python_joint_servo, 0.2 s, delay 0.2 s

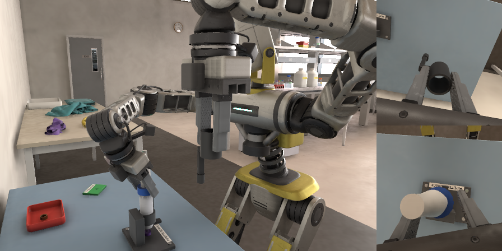R joints 95 1 -100 51 -60 109 -140, 448 -24 911, -49 -9 -86, -19 98 0, 55. L joints 136 37 -123 75 -56 98 -159, 484 261 1104, 0 0 -100, 15 99 0, 32. Torso joints 334. Base. Camera 755 553 1208, -60 -77 -20, -79 61 0
right.servo_j([1.661, 0.020, -1.750, 0.889, -1.053, 1.901, -2.438])
right.gripper.move(0.055)
left.servo_j([2.378, 0.644, -2.139, 1.301, -0.971, 1.716, -2.773])
left.gripper.move(0.032)
torso.move(0.334)
base.move(0.000, 0.000, 0.000)

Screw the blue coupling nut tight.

right.servo_j([1.662, 0.010, -1.753, 0.879, -1.063, 1.909, -2.467])
left.gripper.move(0.019)
